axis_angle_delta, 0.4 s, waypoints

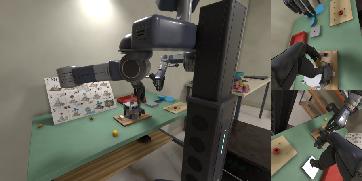R 319 -194 151, 0 0 -100, -34 94 0, 40, tips 15 19 124, 24 74 125, 6 74 125, -10 41 66, -21 39 59. L 284 28 114, -1 11 -99, -52 85 10, 20, tips 15 -25 124, 24 -60 126, 7 -60 126, -10 -40 66, -22 -40 59. Base. Camera -312 503 388, 78 -58 -26, -60 -80 -2

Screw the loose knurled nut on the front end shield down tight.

right position: 0.0 0.0 0.0; rotation: -1.00 -0.03 0.05 0.1; gripper: 3.9; thumb: 0.0 0.0 0.0; index: 0.0 0.0 0.0; middle: 0.0 0.0 0.0; ring: 0.0 0.0 -0.1; little: 0.1 0.0 0.0
left position: -0.2 0.1 -0.1; rotation: 0.02 0.00 -1.00 25.4; gripper: 0.1; thumb: 0.2 -1.8 -0.5; index: -0.2 0.8 -0.4; middle: -0.1 0.9 -0.4; ring: 0.0 0.0 -0.4; little: 0.1 0.0 -0.3
base: 0.0 0.0 0.0
